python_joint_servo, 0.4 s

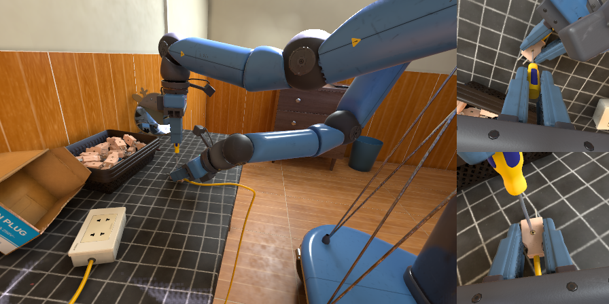R joints -29 19 70 -47 -56 -117, 664 -45 540, 78 -27 -57, -32 -95 1, 25. L joints -24 58 39 0 -97 38, 670 -47 655, 0 0 -100, -25 97 0, 15. Torso joints 375. Camera 450 513 879, 12 -91 -40, -99 -16 7
right.servo_j([-0.511, 0.335, 1.223, -0.824, -0.984, -2.042])
right.gripper.move(0.025)
left.servo_j([-0.420, 1.005, 0.689, -0.003, -1.692, 0.671])
left.gripper.move(0.015)
torso.move(0.375)

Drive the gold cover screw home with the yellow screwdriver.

right.servo_j([-0.510, 0.337, 1.219, -0.822, -0.983, -2.042])
right.gripper.move(0.000)
left.servo_j([-0.418, 1.005, 0.691, 0.003, -1.692, 1.631])
left.gripper.move(0.000)
